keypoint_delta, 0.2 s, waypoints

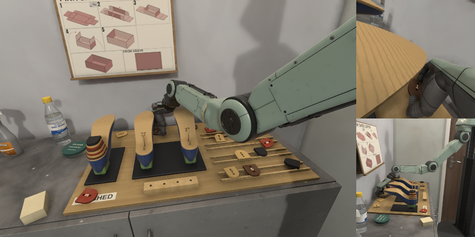R -126 410 712, -10 99 -8, -62 0 79, 29, tips 21 23 131, 22 89 131, 8 53 87, -14 49 77. Base. Camera 423, -2 43 90, 100 5 0

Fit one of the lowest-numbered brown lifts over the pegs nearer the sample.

R500490501491500510509500486t501503499i500498500m500500499r500499498 B501500500
